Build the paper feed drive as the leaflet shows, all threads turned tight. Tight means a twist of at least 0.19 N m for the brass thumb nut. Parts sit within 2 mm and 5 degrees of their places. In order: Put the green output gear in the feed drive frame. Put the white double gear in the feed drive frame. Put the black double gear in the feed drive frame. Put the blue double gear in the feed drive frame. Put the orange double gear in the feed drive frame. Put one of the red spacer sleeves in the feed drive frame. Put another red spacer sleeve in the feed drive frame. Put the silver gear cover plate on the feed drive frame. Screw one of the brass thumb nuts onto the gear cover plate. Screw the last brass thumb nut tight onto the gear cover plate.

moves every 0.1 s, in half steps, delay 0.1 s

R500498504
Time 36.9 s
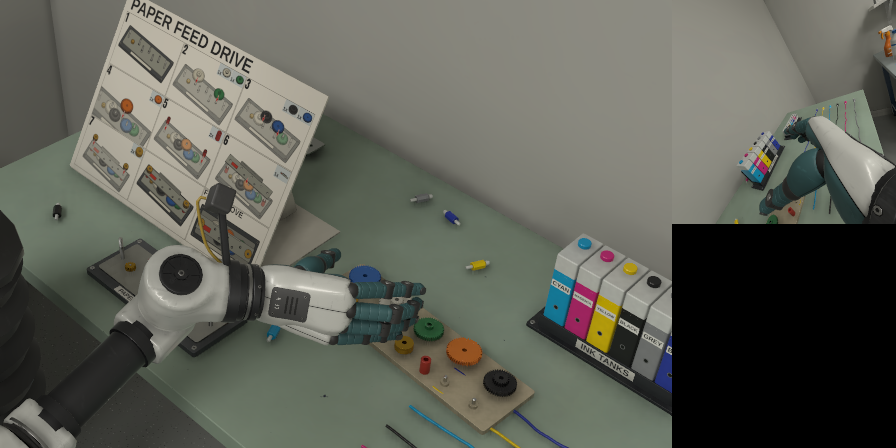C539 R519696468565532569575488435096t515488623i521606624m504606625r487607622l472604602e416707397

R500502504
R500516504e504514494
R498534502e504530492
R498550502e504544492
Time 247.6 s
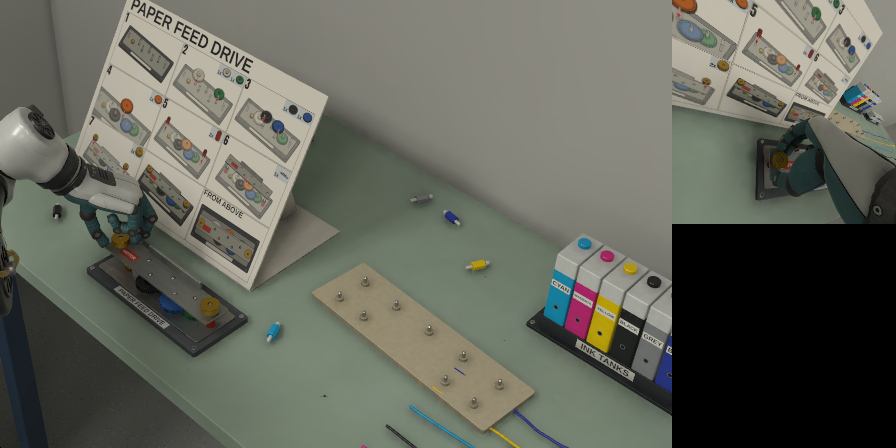C539 R433747541502600500594498535028t515526624i523569625m506569625r490540566l479539560e411688451

R500496496500460500500t500499500l501500500
R500496498502458500500r500500501l500500501
R498496498502458500500
R498496496500458500500t500499500
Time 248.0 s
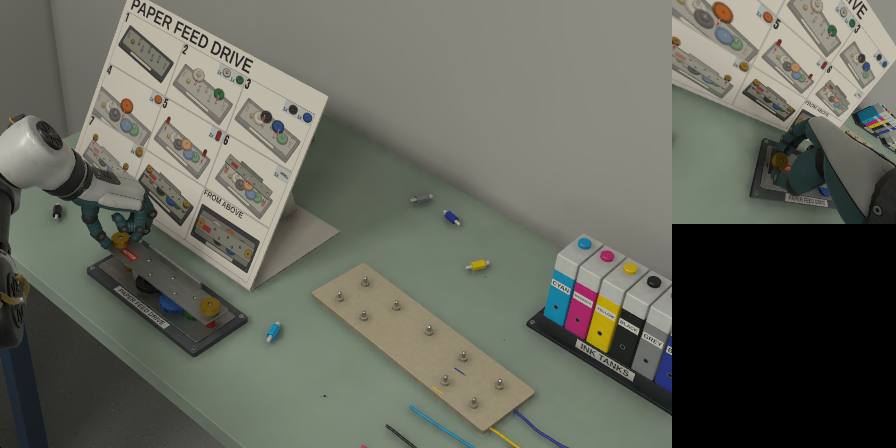C539 R433747541502600501582498557026t515526624i523568625m506568625r491540566l479539560e415694445

R500496498500460500500
R500496498500460500500
R498496498500460500500
R498496498502458500500
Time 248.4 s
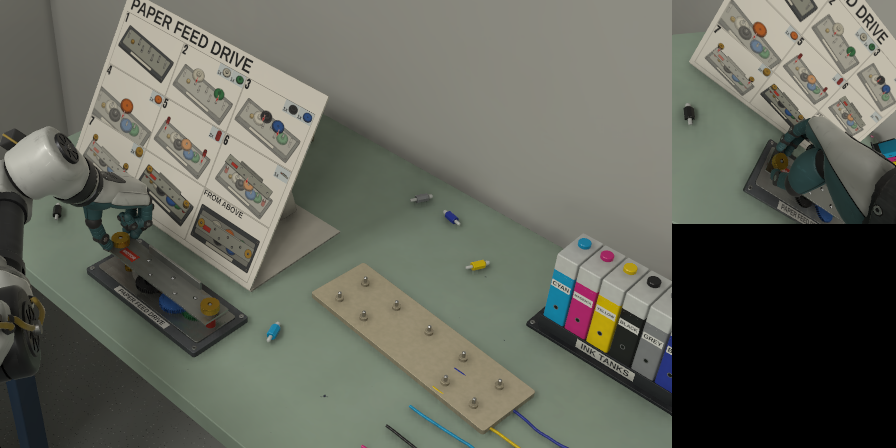C539 R433747541502600502563498578027t515526624i523568625m506568625r490540566l478539560e419699440

R500498496502460500500
R500496496500460500500
R500496498500460500500
R498496498500458500500
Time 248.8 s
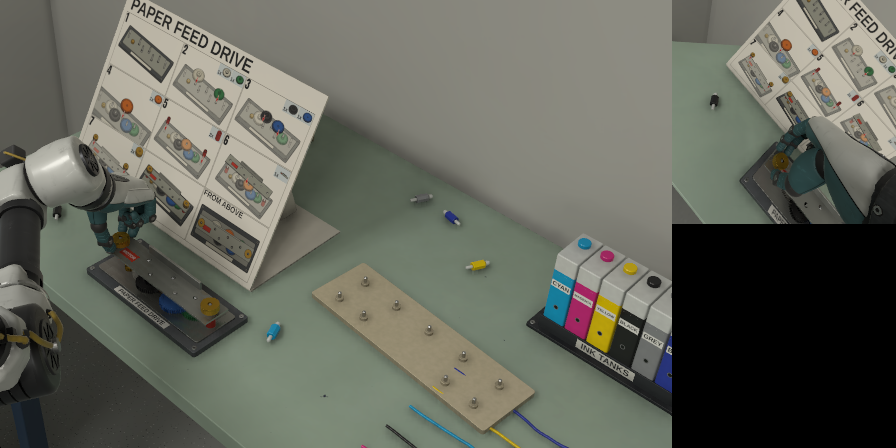C539 R433747541502600502539497592027t515526624i523568625m506568625r490540566l478539560e425701436

R500498496500460500500
R500496498500458502500
R500494498500460502500
R498496498500458500500
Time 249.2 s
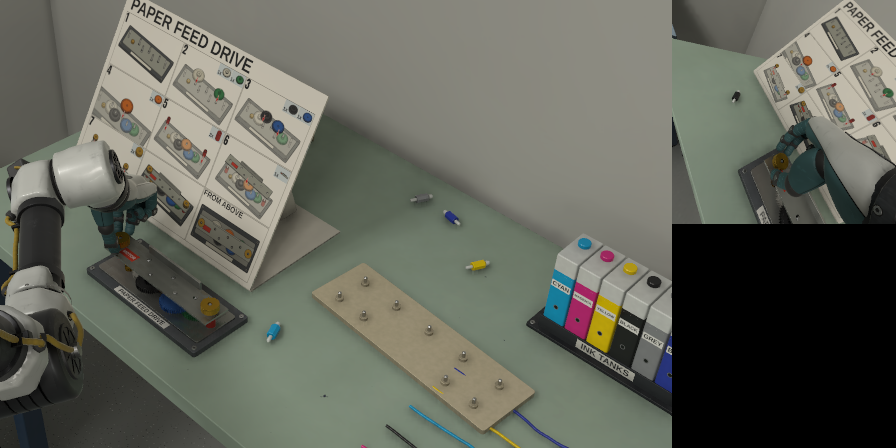C539 R433747541501600503511497599027t515526624i523568625m506568625r490540566l478539560e431701435

R498496498500460500500
R500496498500464500500
R500494498500478500500
hold
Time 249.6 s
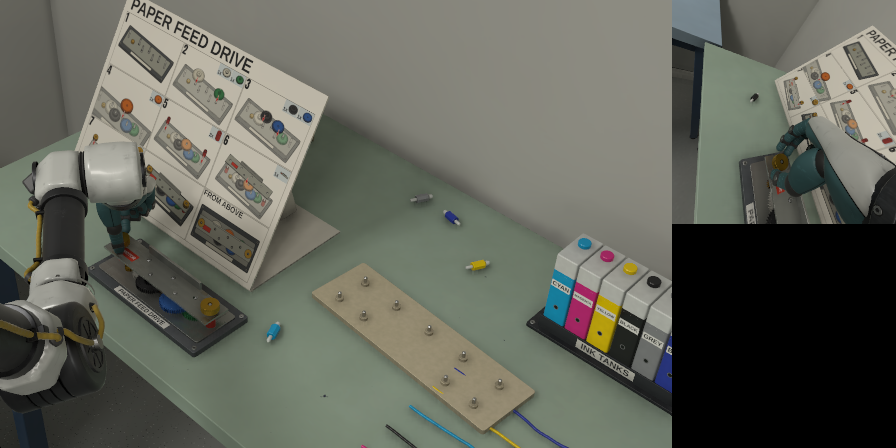C539 R433747541500600502484498599027t515526624i523568625m506568625r490540566l478539560e436699436

hold
R500496498t500502500i500497500m500498500
R500496498502502500500t500505500i500495500m500495500
R500496498502514500500i500495500
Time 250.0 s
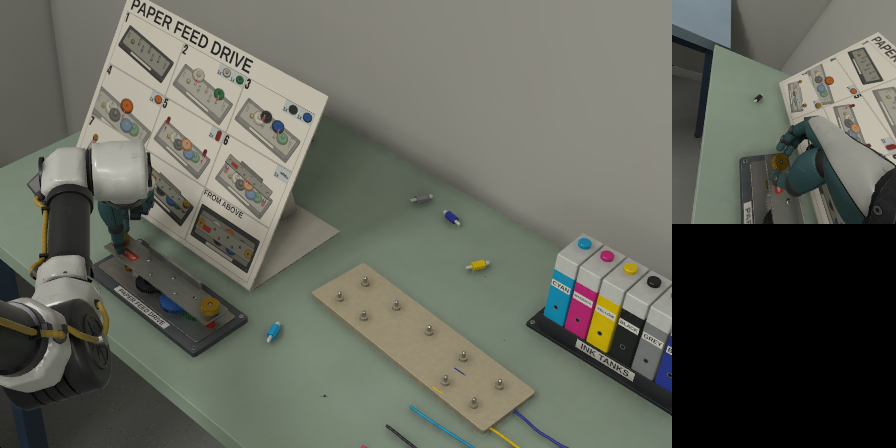C539 R433747541500600502480498598027t515526624i523567625m506568625r490540566l478539560e437699436

R498496496500528500500t500499500i500495500m500495500
R498496498500536500500i500495500m500495500
R498498498500536500500t500502500i500499500m500499500
R498498496500536500500t501515497i499495498m500495498r500500498l501500498
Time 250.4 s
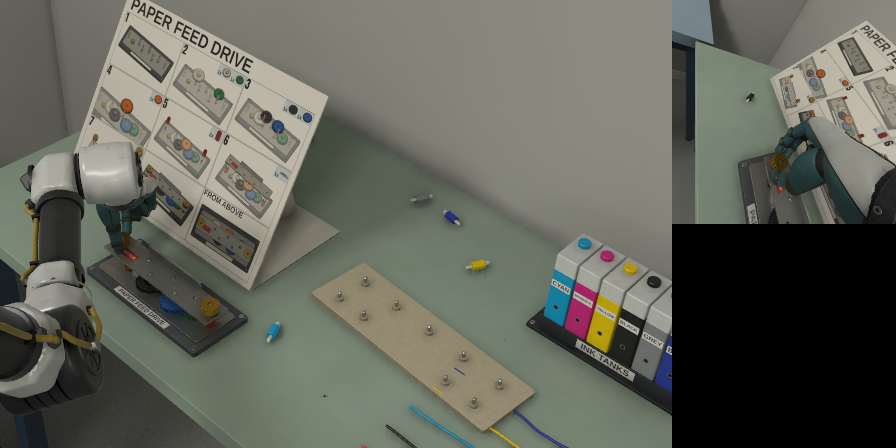C539 R433747541500600503496497600022t515526625i524562626m506563626r490540566l478539560e434700435

R498498496500536500500t503527491i498490496m499491495r500500497
R498496496500536500500t504532487i498486494m499485493l501500497
R500496498500536498500m499485492r500500497
R500496498500536498500i497485494m500483492r500500497l501500497
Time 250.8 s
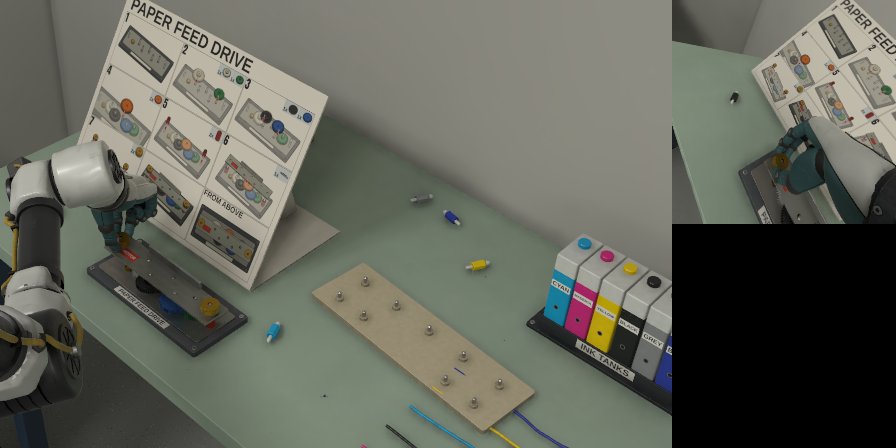C539 R433747541500600503520497598017t514530624i524561625m506564625r490540564l479539558e429701435

R500496500500534500500r500500497
R500496498500522500500t507529489r500500497l500500498
Rt509530488r500500497l500500498
hold
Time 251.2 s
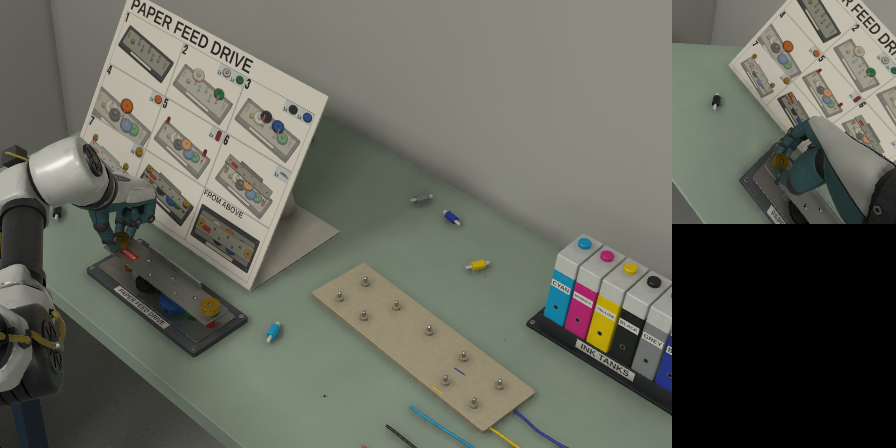C539 R433747541501600503541497591017t511530624i523560625m508563625r490540560l479539555e425701436

Rt510530488i498486495r500501498l500501498
hold
R498496498500508500500
R498496498500522500500t510530488m497483492r500501499l500501499
R498496498500532500500
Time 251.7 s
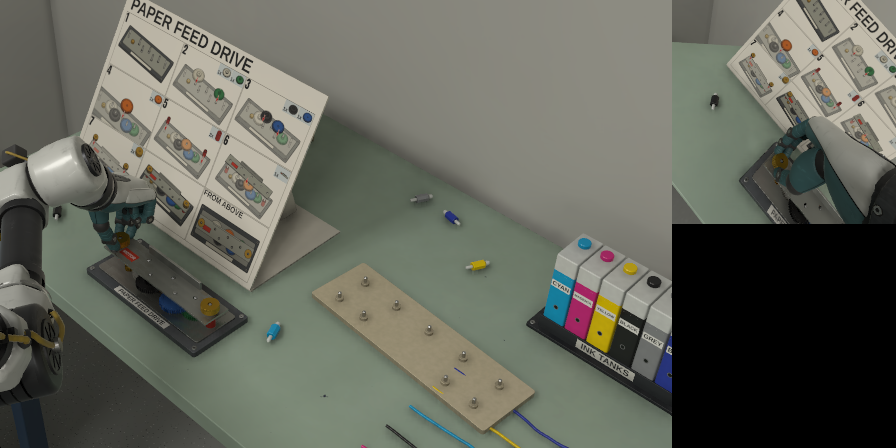C539 R433747541501600502543497590017t512530624i525560625m508563625r490541558l479540552e424701436

R498496498500536500500t512531488l500501499
R498496498500538498500r499501499
R498496498500538498500
R500496498500538500500
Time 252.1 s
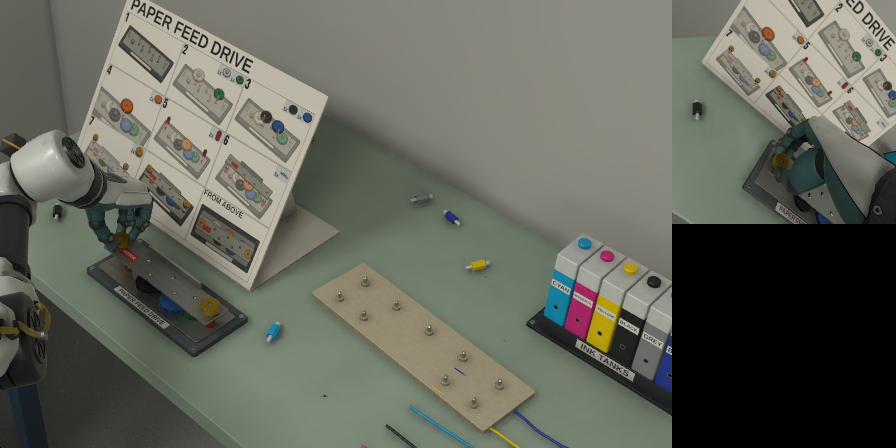C539 R433747541502600502562497578016t511530624i525559625m505563625r490542557l478542551e420699439

R500496498502536500500t514530487i496486494r500501499
R498496498500536500500
R498496498500538500500
R498494498500530500500t516530488i496484494
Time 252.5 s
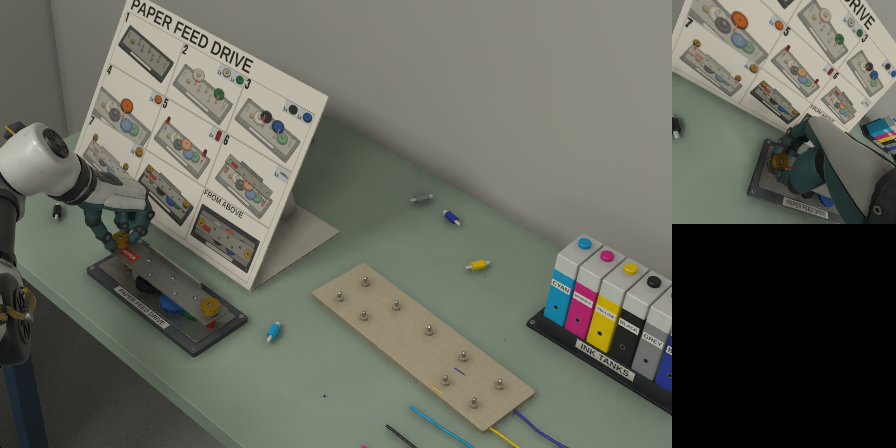C539 R433747541502600502579497561015t510531623i525560625m504562625r490543556l478542551e416696444

R500494498500516498500
R500496494t503526489
Rt491513494i498490496m501486494
Rt490510496i498487495m501487494
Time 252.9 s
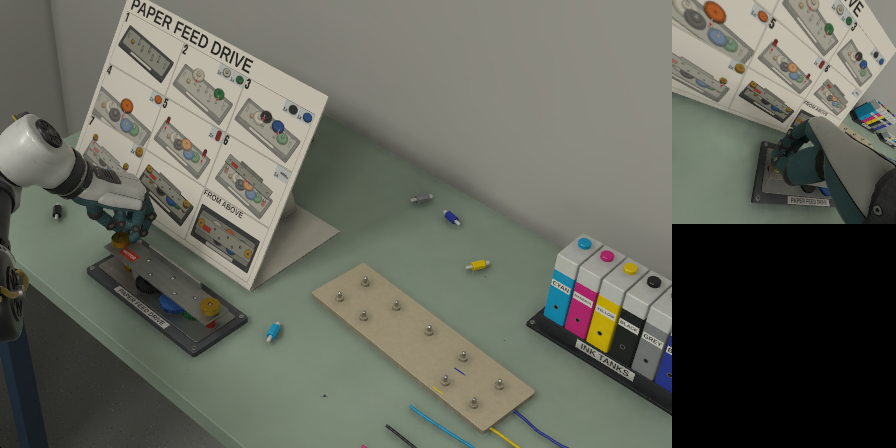C539 R434747542503600502587496549000t529550617i523556624m504559624r490543556l478542551e414693447

R498494494500500500500
Rm501486494
Rt491512495i496486495m500485494
hold
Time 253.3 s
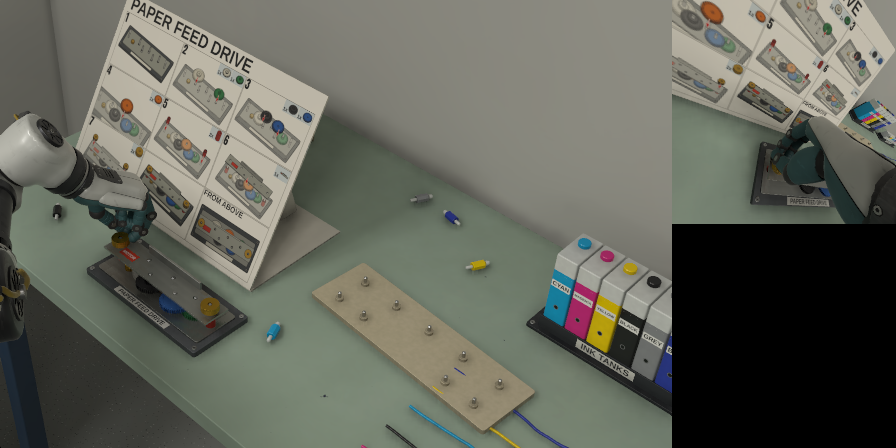C539 R434747542503600502587496549000t529550618i524556624m506558624r490543556l478542551e414693447

Rt493512494i497486495m499485493
R492496490t492507497i499490496m500490494r500500501l500500501
R490498488t492492503i500502499m500500498r500498506l500500503
Rt490478505i501511500m500509499r500498505l500499505
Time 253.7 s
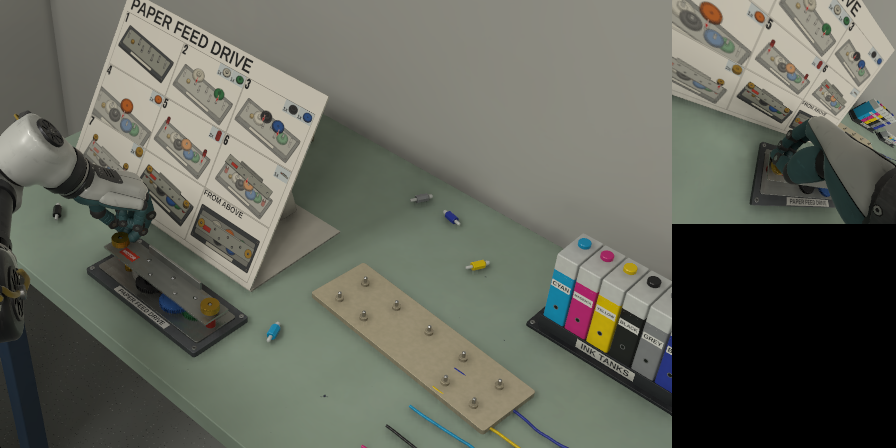C539 R434747542503600502587496549000t529550619i524556625m506558625r490542556l478542552e414693447

R490498490498498502500t489473506i500512501m500510500r500498508l501498507
Rt487469506m500509500l501498505
Rt485474504i500504500m500504501r500500504
Rt491492501m500500501
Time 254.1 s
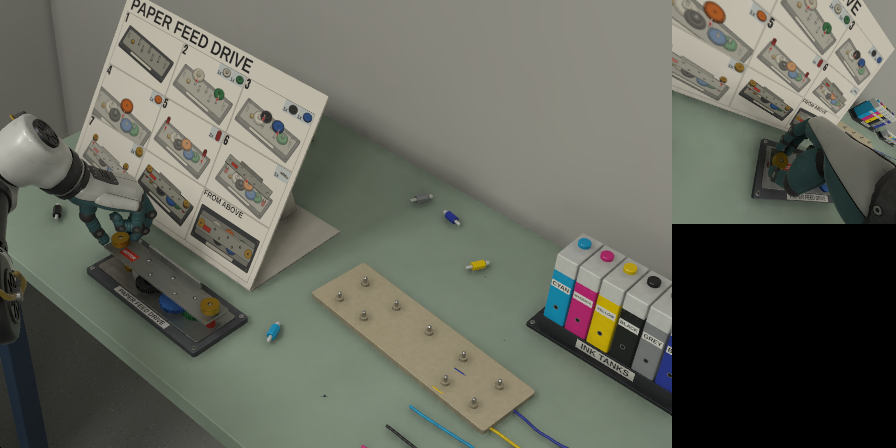C539 R433747541502600502587497549030t518523624i524568626m506569625r490540565l479539559e413693447

R500496500500500500500t498503500m500499500l500500501
Rt502507500
Rt503506500
hold
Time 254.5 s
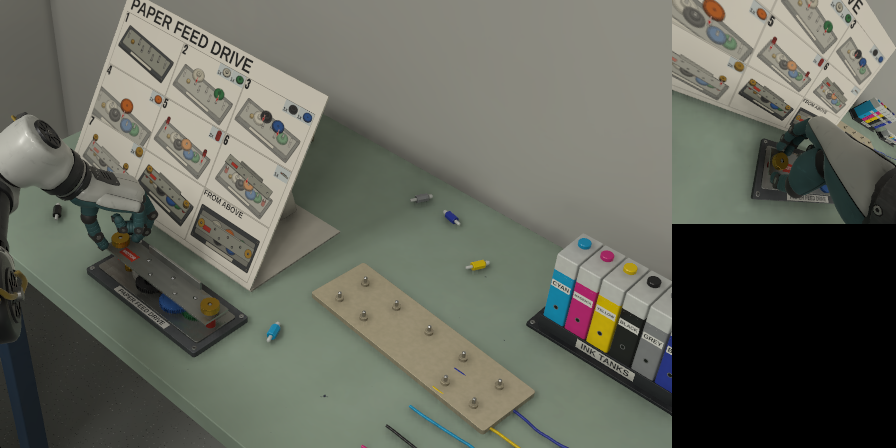C539 R433747541502600501587497549031t514523625i524568625m506568625r490540566l479539560e413693447

hold
hold
R500496496500484500500i500499500m500499500
R500496496500468500500
R500496496500460500500
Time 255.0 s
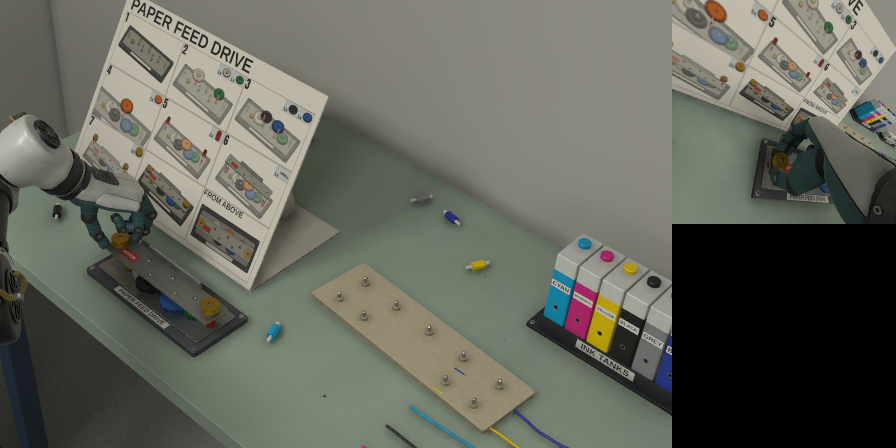C539 R433747541502600501585497552028t515525625i524568625m506568625r490540566l478539560e414693446

R500496498502460500500
R500496498502460500500
R500496498500460500500
R498496498500460500500
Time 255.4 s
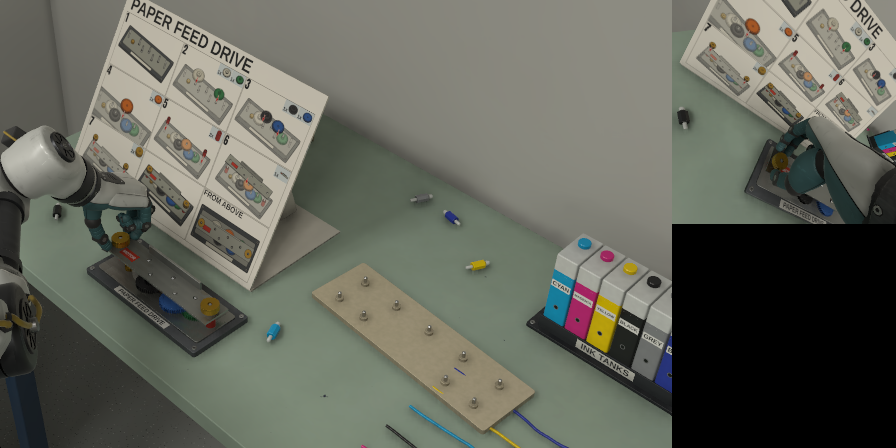C539 R433747541502600502565497576028t515525625i524568625m506568625r490540566l478539560e420699439

R500496498500460500500
R500498496500460500500
R498496498500460500500
R498496498502460500500
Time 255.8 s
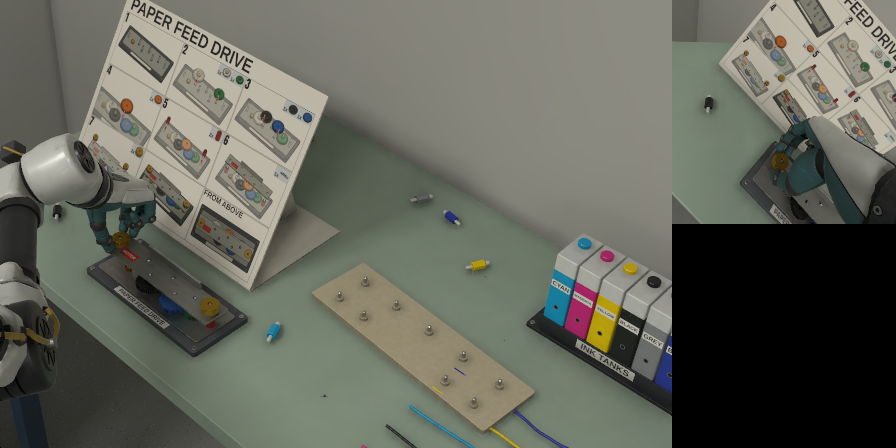C539 R433747541501600502545497589028t515525625i524568625m506568625r490540566l478539560e424701437

R498496498502460500500
R500496496500462500500
R500496498500460500500
R500496498500460500500
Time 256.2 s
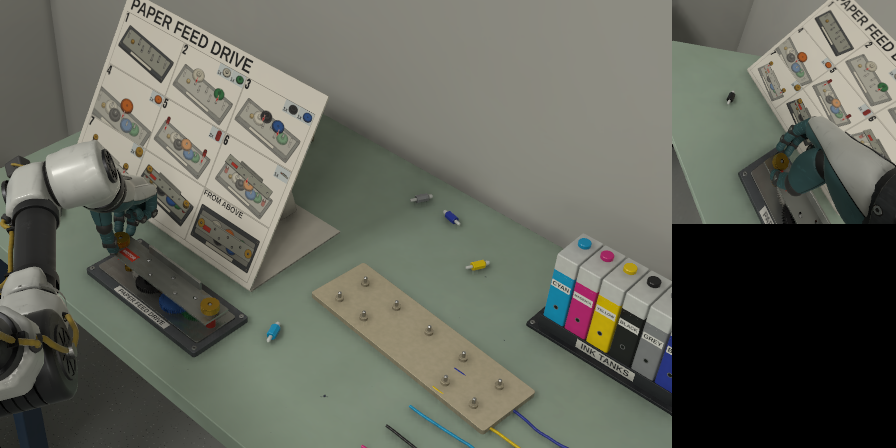C539 R433747541501600503518497598028t515525625i524568625m506568625r490540566l478539560e429701435

R500496498500460500500
R500494498500460500500
R500496498500462502500
R500496498500476502500
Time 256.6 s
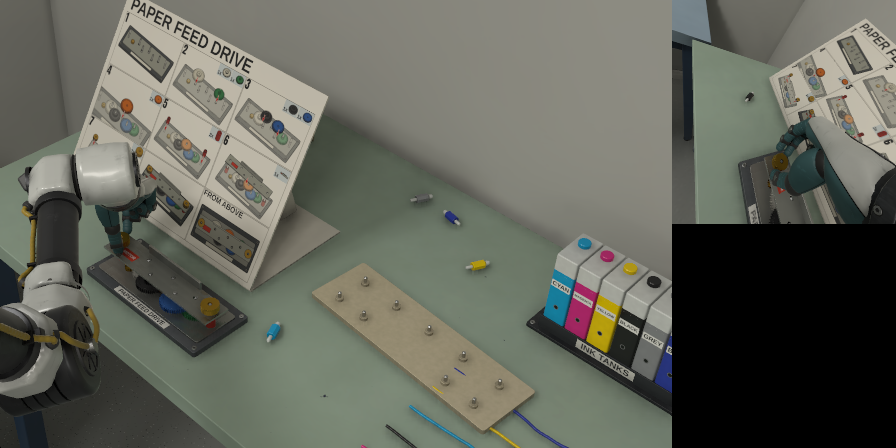C539 R433747541500600503491497600028t515525625i524568625m506568625r490540566l478539560e435700435

R498496496
hold
hold
hold
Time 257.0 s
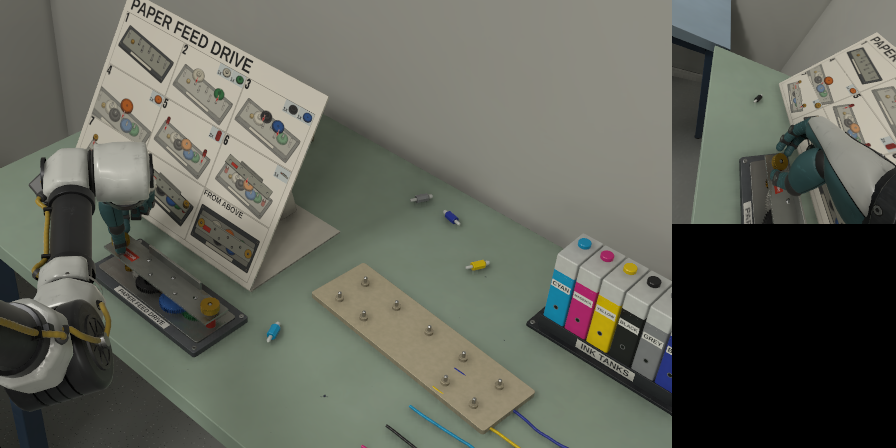C539 R433747541499600503480497598028t515525625i524568625m506568625r490540566l478539560e437699436

Rt500506499i500496500m500496500
R500498498500502498500
R500498498500514498500t500505500i500496500m500496500
R498496498500526500500t500499500i500496500m500496500
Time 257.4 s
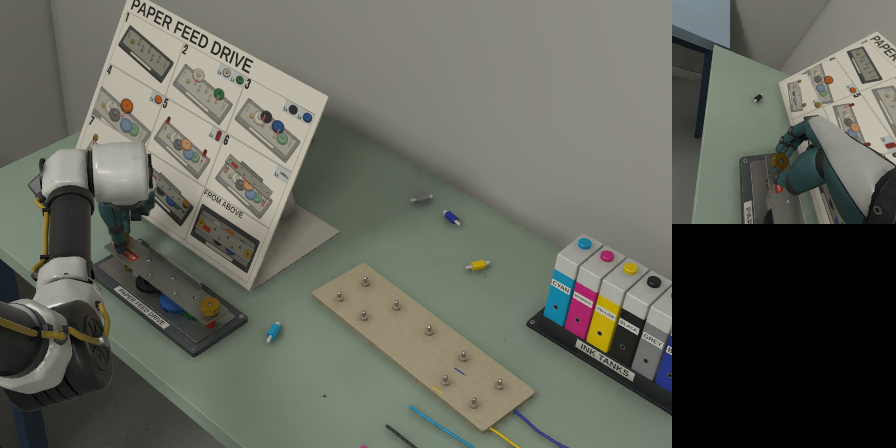C539 R433747541500600503481497598022t515528624i524564625m506565625r490540566l478539560e437699436

R498496498500534500500i500496500m500501500
R498496498500536500500t500502500i499500500m500499500
R498496498500538500500t501514496i499495498m500494497r500500499l500500499
R498496498500536498500t502523493i498491497m500489496r500500497l501500497
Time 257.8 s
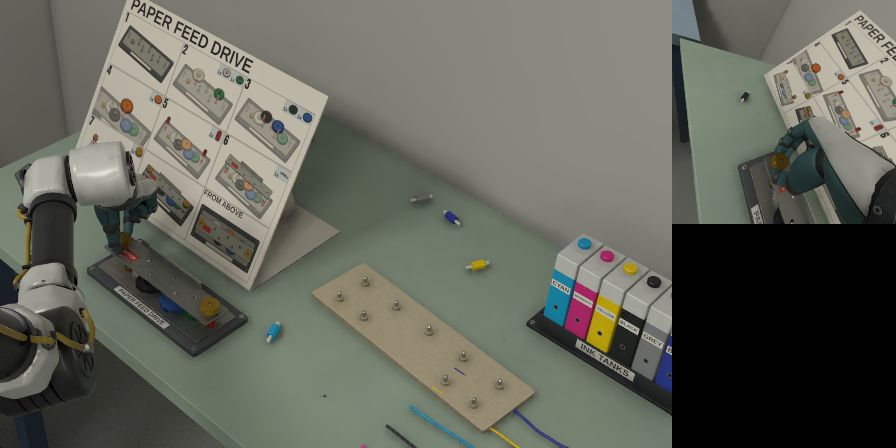C539 R433747541500600502504498600021t515527625i524563625m506564625r490540566l478539560e433701435

R498496498502536498500t502520494i499491497m500491496
R498496498502536498500t504521493i498490497m499490496r500500497l501501497
R500496498500536500500t506524491i498490496m499488495r500500497l501500498
R500496498500534500500t507527490i498489496m499486494l500500498
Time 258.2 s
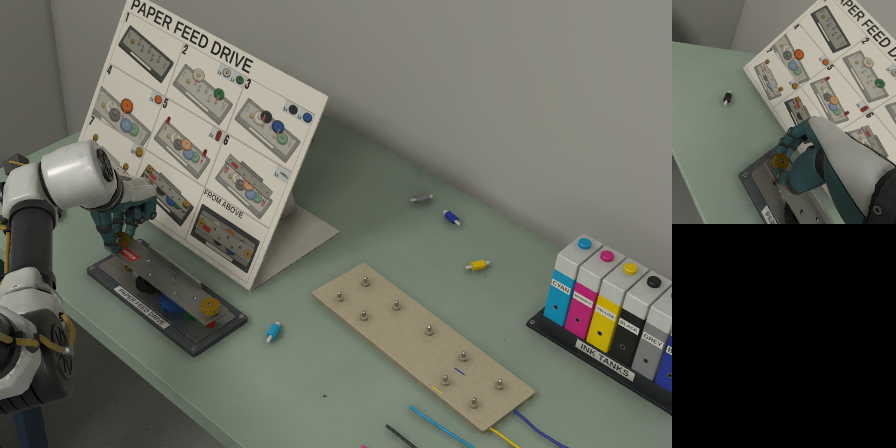C539 R433747541501600503529497596018t512530624i524561625m506564625r490540562l479540556e428702435

R502496498500522500500t508530488i498488495m500484493r500500497l500500498
R502496498500510498500t505529489i498489496l500500498
Rr500501497l500501498
Rt505529488l500501498
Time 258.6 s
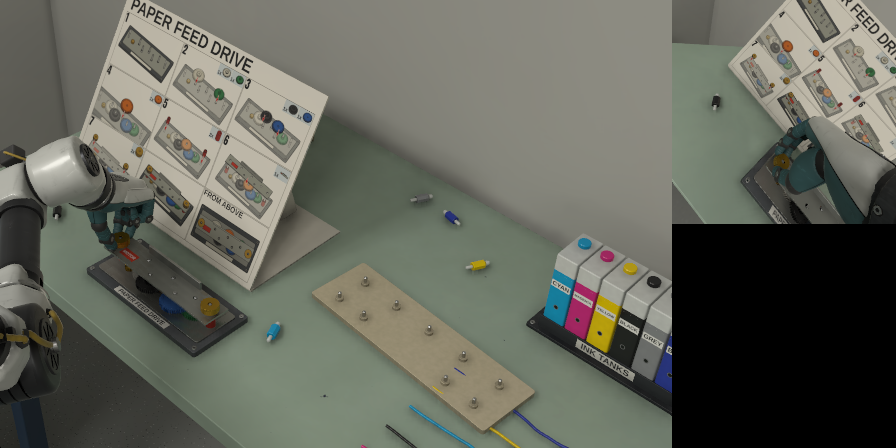C539 R433747541501600503541497591016t514530624i524559624m508564625r490540559l479540554e424701436

R502496496
R502496496500506500500r500501498l500501498
R502496496500520500500
R502496498500530500500
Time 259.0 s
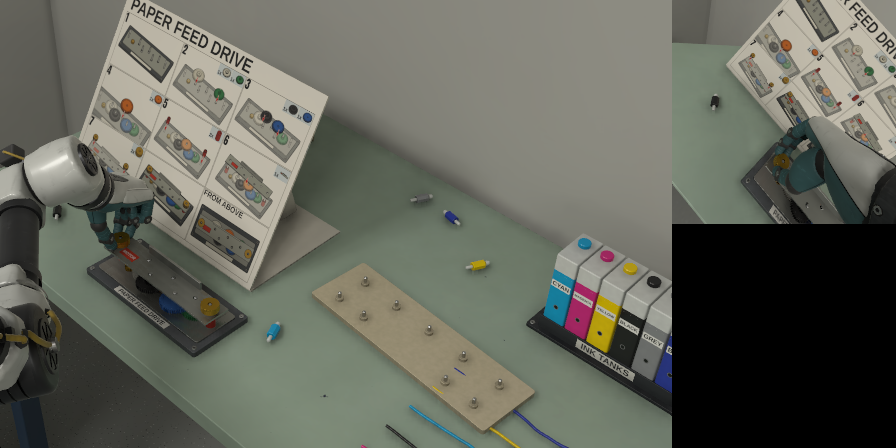C539 R433747541501600503544497590016t514531624i524559624m508564625r490541557l478541551e424701436

R504496498500536500500t507528488m497482491r499502499
R504496496500536500500
R504496496498536498500
R504496496500528498500
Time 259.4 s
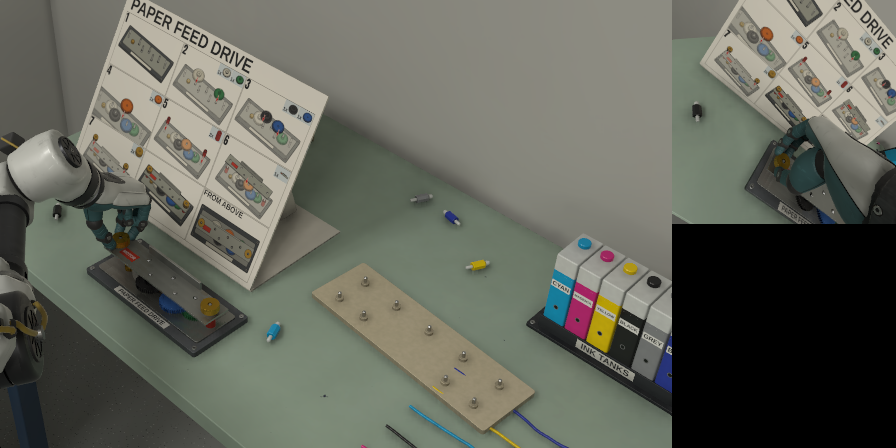C539 R433747541501600503563497577016t511531623i524559624m504564625r490543556l478542551e420699439

R502494496500516498500t511529489m501484493
hold
R502496496
hold
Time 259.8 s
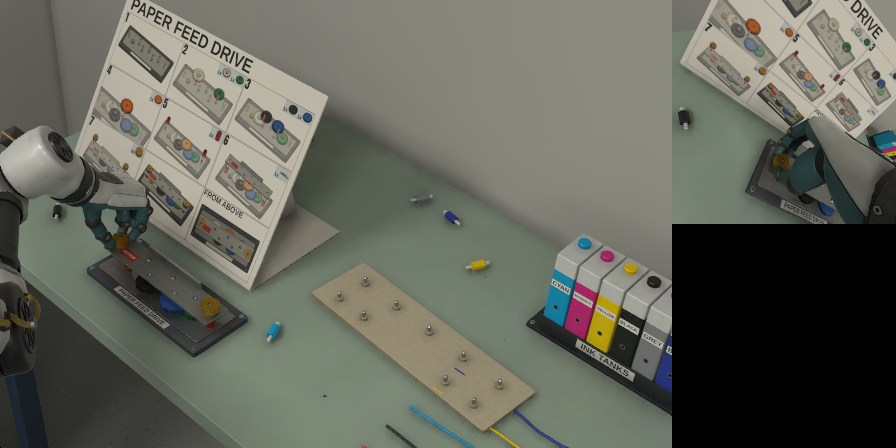C539 R433747541502600502571497571016t512531624i524560625m506564625r490543556l478542551e418698441

R502496496500504500500
R502496496500512500500
R502496496498522500500
R502496496498528500500t503527489m500483492
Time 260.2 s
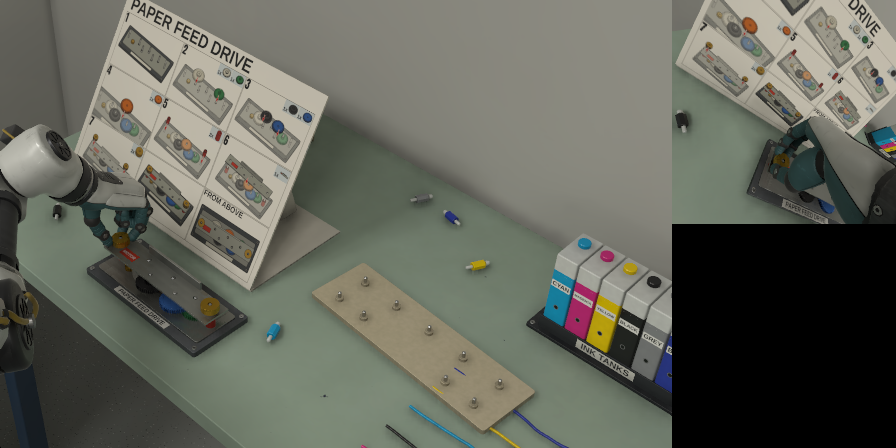C539 R433747541502600502574497567015t519532624i524559624m506564625r490543556l478542551e417697442

R504496494498530500500t499524490m500482492
R502496490t493517492m500485494
R500496486500508500500t493512495i498491497m499484494
R498496486
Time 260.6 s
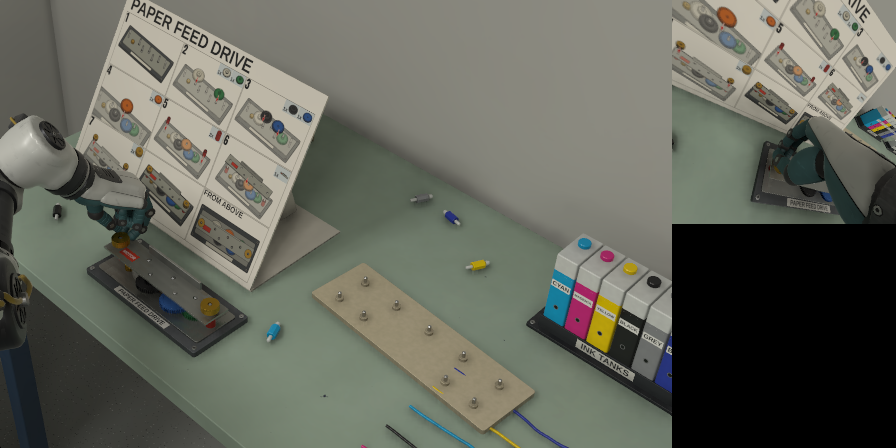C539 R433747542502600502583497555000t526550618i523555623m507561625r490543556l478542551e415694446

Rt493510495i498490496m499484493
Rt492511495i499488496m499483493
R498494494500500500500t492512494
Rt492512494m498483492
Rt492513494i497486495m498483492
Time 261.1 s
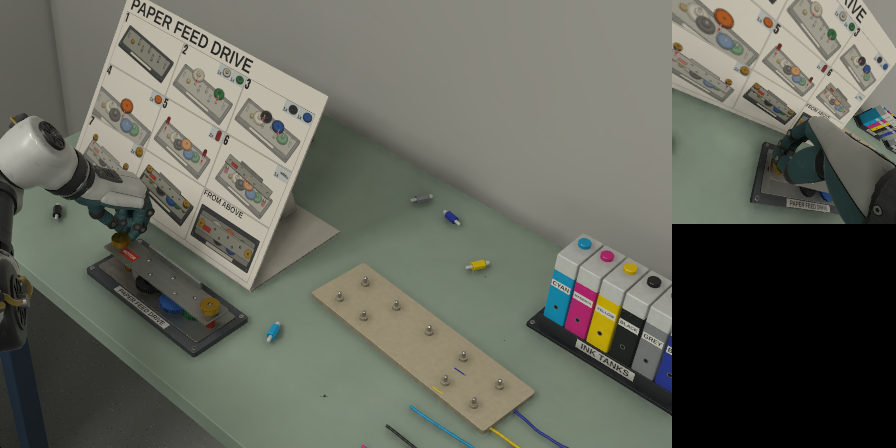C539 R434747542502600503584496554000t527551618i524557625m507560626r490543556l478542551e415694445

Ri496485494m498483492
R498496498500500500500
Rt492514493i497484493m499482491
hold
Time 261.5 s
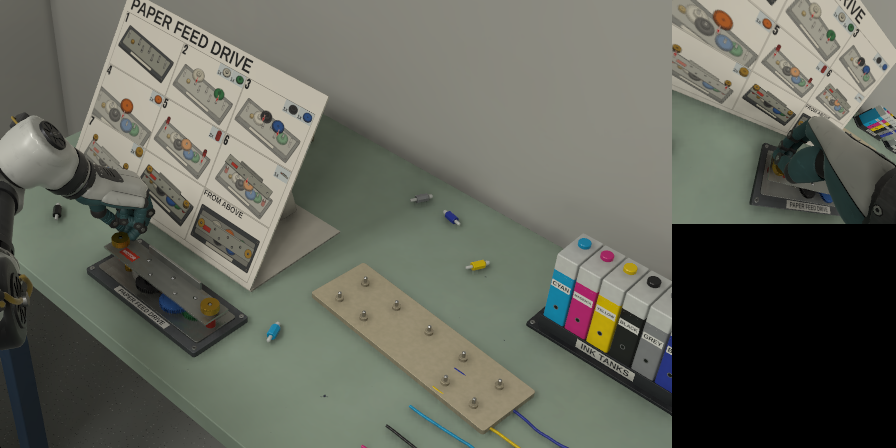C539 R434747543503600504584496554000t525551619i522557625m506557626r490543556l478542551e415694446

Rt494513492i499484494m498485492
Ri498485494
Rt494512492
R490498492t496509493i497486495m497487493r500500501
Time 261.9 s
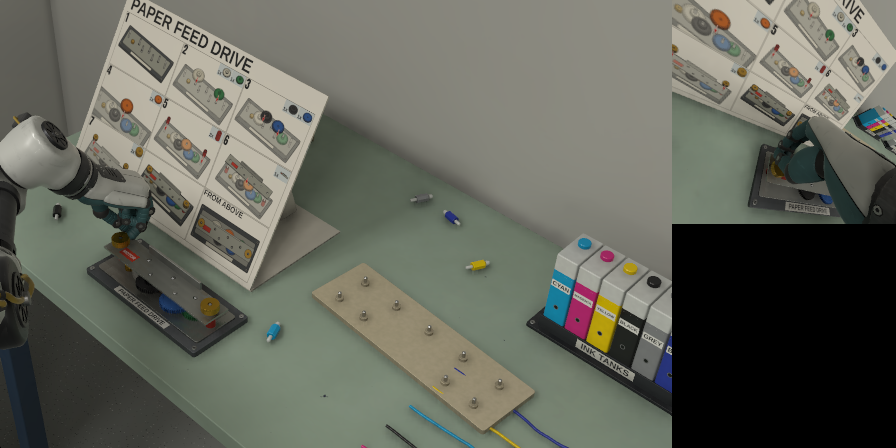C539 R435747543503600504584496554000t524552618i522558626m508555625r490543556l478542551e415694446

R488500486496500502500t494497498i500495498m498495496r500499504l501499503
R488500484t492479504i501508501m499506499r501496505
Rt492471506i502514502m500511500r500498508l501498507
R492502488496498500500t493470507m500510500r500499506l500499504
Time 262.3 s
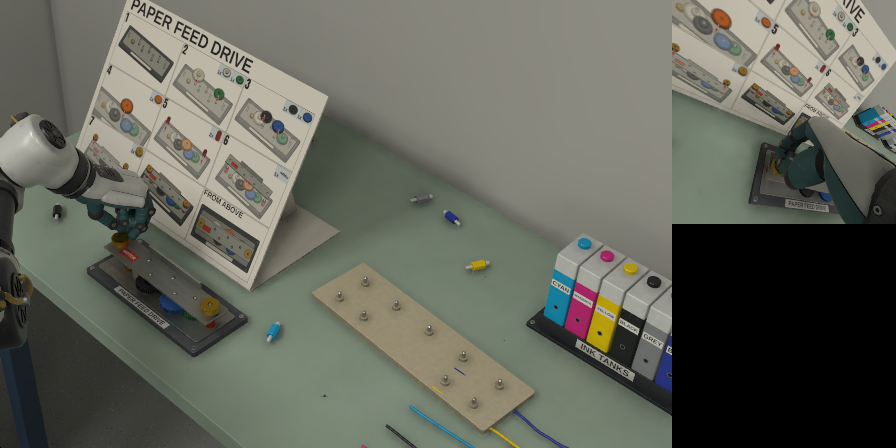C539 R434746542503600503584496554000t520546617i522561626m507561625r490541560l479541554e414694446

Rt494473505i501507500m499508500r500500504
Rt494477504m499503500r500500502l500500502
Rt498494502i500499499m499500500
Rt501505500
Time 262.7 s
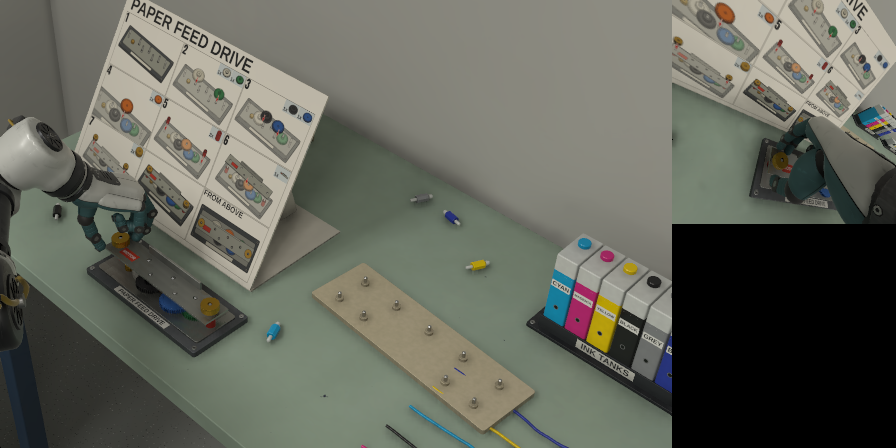C539 R433747541503600501584497555040t513516623i523571627m507570625r490540565l478539558e414694446

Rt502509500m500499500l500500501
hold
hold
Ri500499499
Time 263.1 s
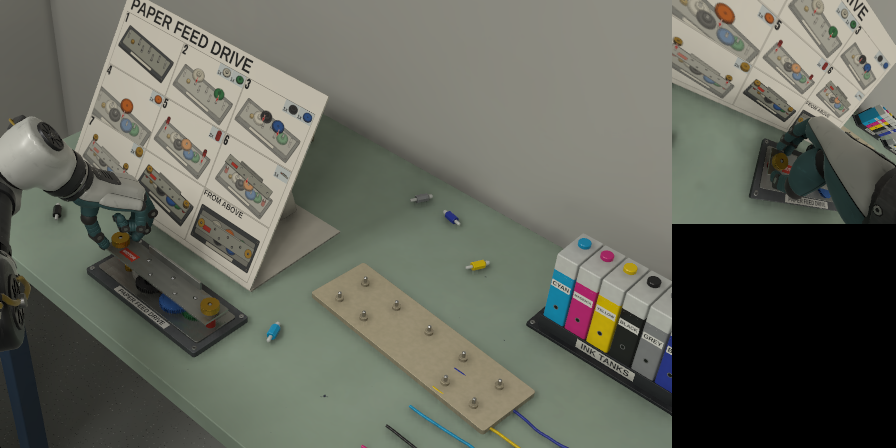C539 R433747541502600501584497555030t515524624i523570626m506569625r490540566l478539559e414694446

Rt500501501
Rt500501501
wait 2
R498496498502486500500t500501500
R498496498502470500500i501499500m500499500
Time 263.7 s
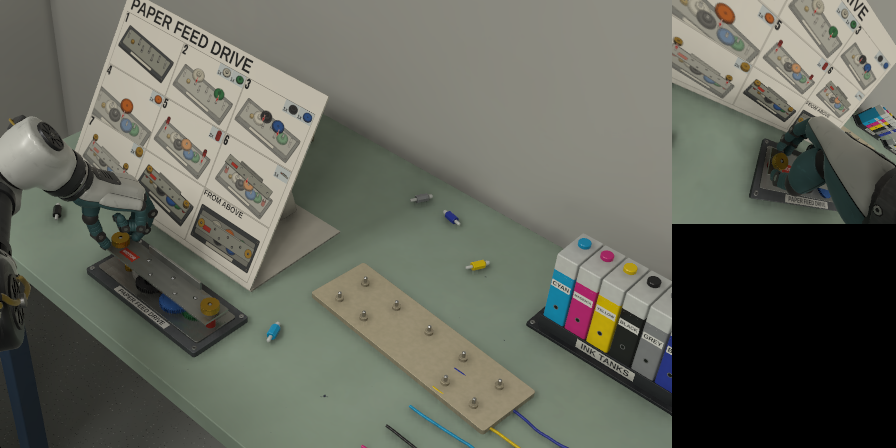C539 R433747541502600501583497555029t515525625i523569625m506569625r490540566l478539559e414694446

R500496496500460500500
R502496496500460500500
R500496496500462500500
R498496498500462500500
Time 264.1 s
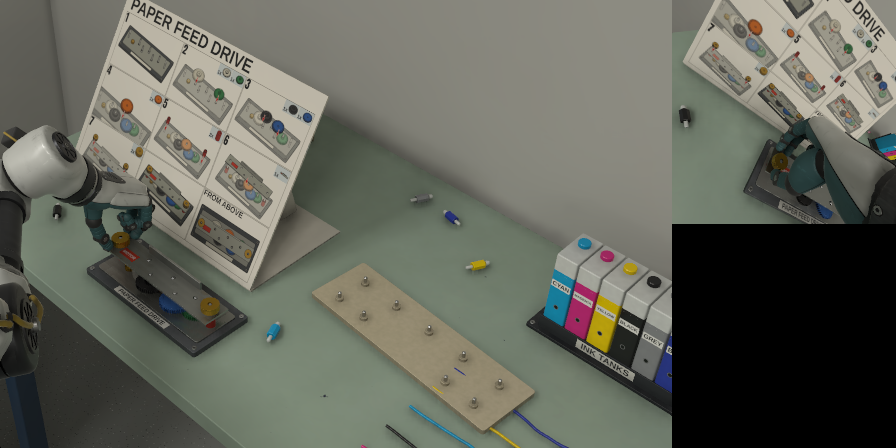C539 R433747541502600502566497575027t515525625i524568625m506568625r490540566l478539559e418698441

R498496500500460500500
R500496498500460500500
R500496498502462502500
R500496496502462502500
